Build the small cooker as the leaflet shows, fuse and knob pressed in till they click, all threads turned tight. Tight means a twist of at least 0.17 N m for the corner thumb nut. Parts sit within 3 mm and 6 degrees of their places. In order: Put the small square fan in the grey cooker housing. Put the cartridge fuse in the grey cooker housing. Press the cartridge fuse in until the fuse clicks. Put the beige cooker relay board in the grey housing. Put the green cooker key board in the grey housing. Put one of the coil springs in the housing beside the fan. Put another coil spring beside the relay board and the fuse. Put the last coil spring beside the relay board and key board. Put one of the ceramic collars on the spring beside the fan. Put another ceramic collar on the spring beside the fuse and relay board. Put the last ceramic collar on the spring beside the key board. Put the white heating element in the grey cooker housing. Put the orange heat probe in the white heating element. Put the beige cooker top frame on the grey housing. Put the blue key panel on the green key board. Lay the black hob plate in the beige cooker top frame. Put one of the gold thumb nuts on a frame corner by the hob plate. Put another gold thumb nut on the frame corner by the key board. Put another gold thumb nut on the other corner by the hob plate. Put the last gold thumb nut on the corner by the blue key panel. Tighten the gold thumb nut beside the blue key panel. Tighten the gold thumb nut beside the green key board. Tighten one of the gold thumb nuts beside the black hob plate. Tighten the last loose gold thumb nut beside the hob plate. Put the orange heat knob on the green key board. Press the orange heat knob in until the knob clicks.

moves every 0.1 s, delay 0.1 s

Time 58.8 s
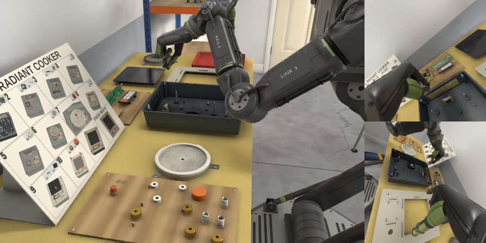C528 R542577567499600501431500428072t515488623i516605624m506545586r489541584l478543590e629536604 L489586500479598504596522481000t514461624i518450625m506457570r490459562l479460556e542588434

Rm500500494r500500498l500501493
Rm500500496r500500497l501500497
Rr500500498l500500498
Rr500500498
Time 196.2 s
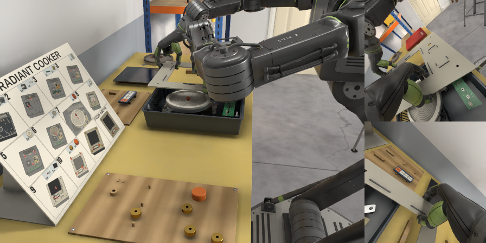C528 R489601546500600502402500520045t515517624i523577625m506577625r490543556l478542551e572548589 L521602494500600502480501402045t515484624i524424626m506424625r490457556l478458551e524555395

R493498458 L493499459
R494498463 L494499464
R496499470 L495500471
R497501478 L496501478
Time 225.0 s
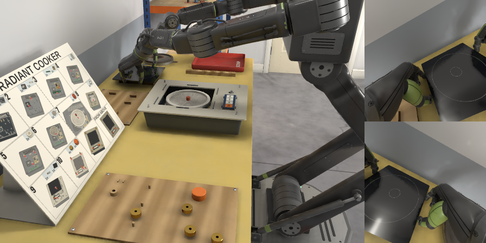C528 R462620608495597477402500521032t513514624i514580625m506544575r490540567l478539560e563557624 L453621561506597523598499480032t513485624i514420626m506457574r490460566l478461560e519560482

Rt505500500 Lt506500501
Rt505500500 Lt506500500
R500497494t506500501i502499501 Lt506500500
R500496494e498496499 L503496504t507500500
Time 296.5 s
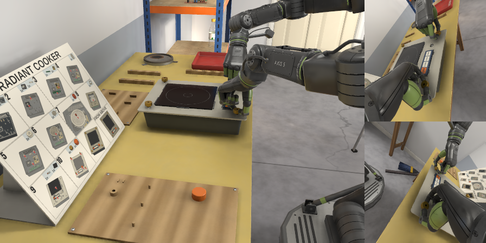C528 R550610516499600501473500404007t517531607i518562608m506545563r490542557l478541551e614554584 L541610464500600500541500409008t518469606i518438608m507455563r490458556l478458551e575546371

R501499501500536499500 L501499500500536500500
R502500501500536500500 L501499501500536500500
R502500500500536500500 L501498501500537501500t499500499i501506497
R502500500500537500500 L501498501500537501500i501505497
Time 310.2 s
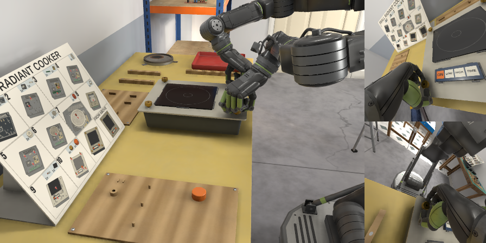C528 R551611515500600500591500459011t517528606i518564608m506543574r490540566l479539559e590547556 L542610463500600500596500528012t517473606i518436608m506456574r490460566l478461560e564547395

Rt500504500i500501500 Lt500499500i500502499m500500499r500500499l500500499
Rt500504500 Lt501495499i501504498m500500497r500500497l501500497
Rt500500499i500497499 Lt500494498i501505497
Rt500501499i501494498m500500498r500500498l500500499 Lm500500497r500500497l501499497
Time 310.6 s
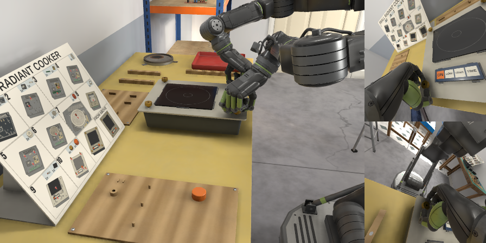C528 R551611516500600500591500459008t517530607i518565608m507543574r490540566l479539559e590547556 L541610463500600500596500528011t517472606i518437608m506456573r490460565l478461559e564547395

Rt500504498i501492497m500500497r500500497l500500497 Lt500495499i501506498m500500497r500500497l501499497
R501499500500504500500t500504499i501494498m500500497 L501498501500504500500t501496499m500500497
R500498500500511500500t500502499i500497499m500500497r500500497 L501498501500511500500t500499500i500504499m500500497r500500497l500500498
R500498500500520500500t500501499i500498499m500500497r500500497l501501498 L500499500500520500500m500500497l500500498
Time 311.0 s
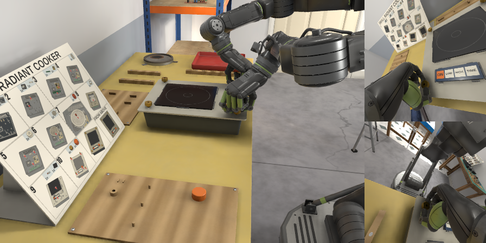C528 R551611515500600500590500457007t517530606i518563608m507543571r490540564l479539557e591547556 L542610463500600500597500526008t517470606i518437608m506456569r490460561l479460555e565547395

R500498500500530500500m500500497l501501498 L500499501500530500500m500499498r500499498l500499499
R500499500500535500500m500500497r500501498l500501498e516501527 L500499500500535500500e510489471
R500499501499536500500m500501498r500501498 L501499500501536500500
R500498501499536500500i501497499m500501498l500500499 L501499500501536500500r500499500
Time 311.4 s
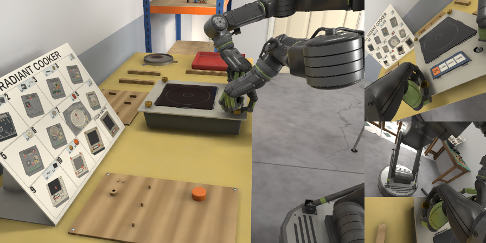C528 R551611515500600501566501425007t517531606i518563607m507543568r490540561l479540555e595548565 L541610464500600499599500486008t518470606i518438608m506456566r490459559l479459553e567544385

R500499501500537500500t501502499m500501498r500501498l500500498e521498528 L500499500500536500500t500498499i501504498r500499499e512488478
R500499501500537500500t501503499i501496498m500501498r500501498l500501498 L501499500500537499500i501505498m500500499l500500499
R501498502500536500500t501502499m500501498r500501498 L501499500500537499500t500497499m500500498r500499498l500500498
R501499502499534500500t500502499m500500498r499501498l500501498 L500499500501534500500t499497498i501506497
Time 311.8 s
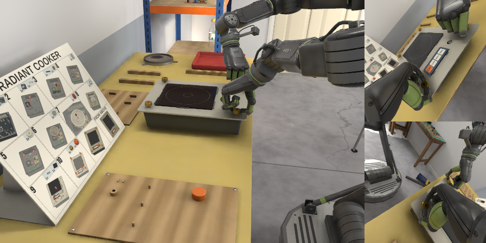C528 R550611516500600501518501402007t518531606i518563608m507544565r490542559l478541553e605547577 L541610464500600499577499437008t518469606i518438608m506455566r490458558l479459553e572539376

R501499501499530500500l500500499e516491516 L500498500501530500500i501507497m500500498r499499498l500499499e499480503
R501499501500528500500t500502499i500495498m500500499 L500498500500528500500
R501499501501527500500t500500499i500497499 L499498500500527501500
R501499501501527500500i500498500m500500501r500500501l501500501 L499498500500527501500e499514501
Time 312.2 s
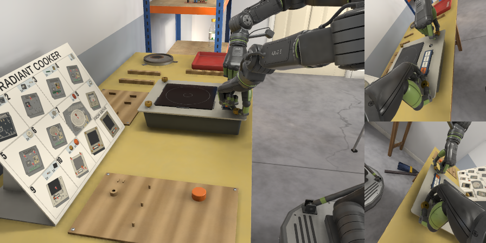C528 R551611516500600500472500404007t518531606i518563607m507545563r490543557l478542551e612544584 L541610464501600499540499408008t519469606i518438608m506455563r490457556l478458551e572532375

R501499501500528500500i500498499m500499502 L499499500500527500500
R502500501500529500500r500500502l501499502 L500499500500529500500
R502500501500531500500m500500502r500499501e505501503 L500498500500532500500
R502500501500533499500t500501500i500497499 L500498500500534500500
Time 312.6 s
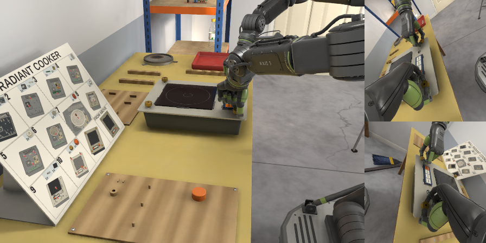C528 R551611516500600501436501423008t517531605i518563607m507544565r490542558l479541552e615539587 L541610464500600499501499400008t519469606i518438608m506455563r489457556l478458551e571539377

R502500501500534499500i501496499 L500498500500535500500
R502499501500536500500t501502500m500500499r500501499l500501499 L501498500500536500500
R502499501500537501500t501503499i501495498m500500498r500501498 L501498500500537499500
R501500500500537501500i501494497l500501498e486512487 L501498500500537499500
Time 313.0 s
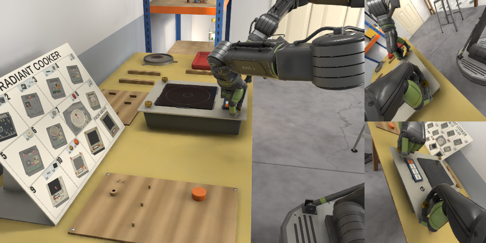C528 R551610517501600501407501463008t517531606i518563608m507544566r490542559l479541553e615543587 L541610464500600500452500412007t519469606i518438608m506455563r489457556l478458551e567545385

R501500500501537500500m500501498r500501498 L501498500499537500500
R502499500501537500500t500505499i501493498 L501498500499537500500e490500539
R502499500500537500500t500505498 L501498499499537500500
R502500500500536500500i501494498 L501498499499537500500e494494537
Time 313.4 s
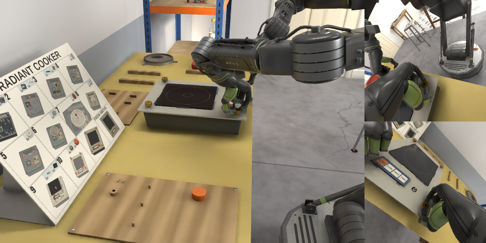C528 R551610517500600501402500518008t518531606i518562607m507545563r490543556l478542551e609548581 L541610465501600501414501450007t519469606i518438608m506455563r489457556l478458551e563546399

R502500500501536500500 L501498499499537500500
R502500500501526500500i501494497 L500498499499527500500
R501500500501512499500 L500498499499512500500
Re497497498
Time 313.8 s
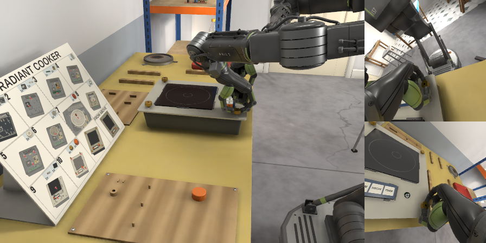C528 R552610517499600501421499561007t518531606i518562608m507545563r490543556l478542551e601553571 L542610465501600501400501496007t519469606i518437608m506455563r489457556l478458551e562545412

R501500500500500500500 Lt498498499
Rt500504499i500495498
hold
Rt500502499i500498499 Lt500499499i501503498
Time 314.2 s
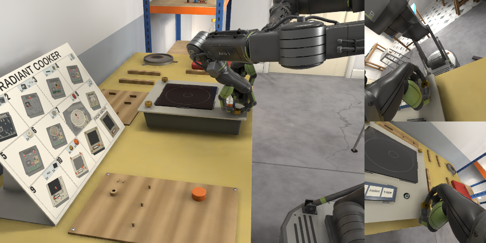C528 R552610517500600501422499563007t518531606i518562608m507545563r490543556l478542551e600552570 L542610465501600501400501498007t518469606i518437608m506455563r489457556l478458551e562545413

R500500501500499500500t500499500i501500500 Lt501500500i500499500
R500499501500494500500t500497500i500503500 L500497499499494500500t501503500i500497500
R500497501500486500500t500495500i500505500 L500496499499486500500t500505501i499496500e500497491
R500496500499472500500t499491500i499509500m500499504r500499502l500499501 L501496499499472500500t499509501i499492499m500501504r500501502l500501501e502497476
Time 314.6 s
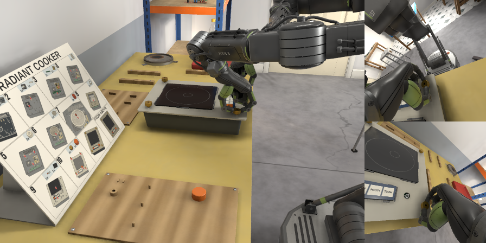C528 R552610517500600501420499560009t518530606i518563608m507545563r490543556l478542551e601552571 L541610465501600500400501495009t519469606i518435609m506455563r489457556l478458551e562545412

R500494500499456499500t499491500i499507500m500500506r500498506l500499503 L501495499500457501500m500501507r500500504l501503503e505498459
R500494500499447500500t499496500i499504500m500500506r500499504l500499503 L501495499500448500500t499504499i500496499m500502507r500501504l500501503e509499451
R500494499499445500500m500500506r500497504l501498506 L501495499500445500500m500500506r501503505l501501505e513495449
R500496499499451500500m500499505r500498504l501499504e519479518 L501497499501450500500t499500500m500500504r501503504l501501504e515495454
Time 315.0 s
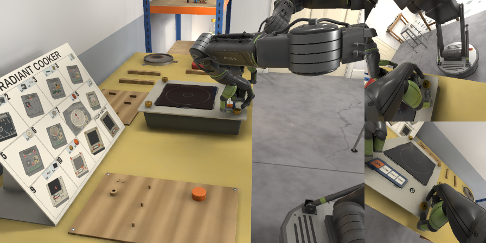C528 R551609517501600501400501507023t517521606i517571608m507545568r490541561l478541554e610546582 L541609464500600499419500442020t518478607i517428608m506457569r489458560l478460554e563544397

R499497499499458501500t500501500m500499504l500500503e510478510 L501498499501458500500m500499503r500501504l501501504
R499497499499463501500l500500502 L500499499501464500500r500499503
R499498499499466500500r500501502 L501499499500466500500r500500502l500500502e509486480
R499497499499468500500 L501498499500467500500m500500501r500500502e506477486
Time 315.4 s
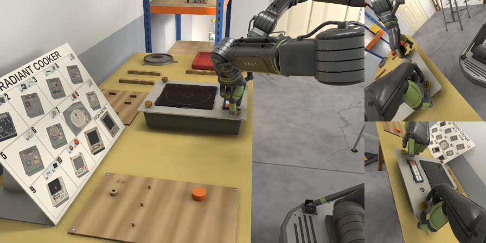C528 R551609517501600502417501445021t517522606i517572608m507544574r490539564l478540558e616538587 L541608464501600500471500404021t517478607i517428608m506457573r490460565l479461558e569541381

R499498499499469501500l501500501 L501499499500468501500r500500501
R500500499499469501500 L501500499500469500500
R501499499500470500500 L502499500501472500500
R502499499500472500500 L502499500500474500500e502492497
